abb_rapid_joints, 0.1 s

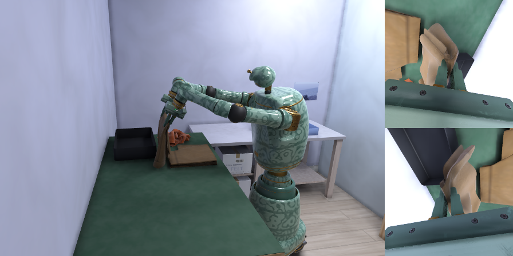R joints 113 14 -78 54 -135 98 -78, 736 -105 245, 47 10 -88, -88 5 -46, 9. L joints 114 13 -79 54 -132 96 -77, 736 95 244, 47 -12 -88, 89 5 46, 8. Torso joints 213. Base. Camera 858 1504 677, -18 -94 -30, -98 18 1
T_ROB_R: MoveAbsJ [113.1,13.7,-77.6,54.4,-134.7,98.0,-77.7], vmax, fine, tool0;
T_ROB_R: g_MoveTo 8.8;
T_ROB_L: MoveAbsJ [113.8,12.7,-79.5,53.7,-131.9,96.1,-76.9], vmax, fine, tool0;
T_ROB_L: g_MoveTo 8.0;
Set_torso [213.0];
Set_base [0.0,0.0,0.0];

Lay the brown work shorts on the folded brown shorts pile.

T_ROB_R: MoveAbsJ [111.7,16.3,-77.8,60.6,-135.5,97.9,-74.2], vmax, fine, tool0;
T_ROB_R: g_MoveTo 6.4;
T_ROB_L: MoveAbsJ [112.5,15.7,-79.7,60.3,-132.8,96.1,-73.3], vmax, fine, tool0;
T_ROB_L: g_MoveTo 6.6;
Set_base [-0.2,-0.1,0.0];
